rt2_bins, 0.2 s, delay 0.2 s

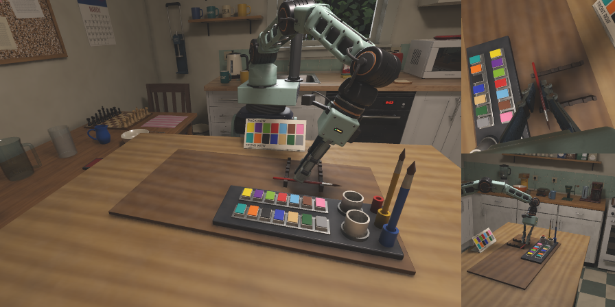R 618 226 58, 1 -41 -91, -100 -3 1, 17. Base. Camera 1168 230 383, -84 -30 -45, -32 95 -4

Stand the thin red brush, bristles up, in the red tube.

0 128 128 127 128 128 128 255 128 128 128
